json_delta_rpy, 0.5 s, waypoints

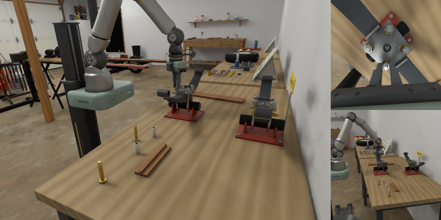R 468 60 959, 1 0 -100, 79 -61 0, 16. Base. Camera 830 -832 1216, -40 84 -37, 91 42 -3

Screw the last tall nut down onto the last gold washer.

{"arm": {"position": {"x": 0.1, "y": 0.0, "z": 0.5}, "rotation": {"roll": 0.0, "pitch": 0.0, "yaw": -0.5}, "grip": 0.26}, "base": {"forward": 0.0, "left": 0.2, "turn_left": 0.0}}
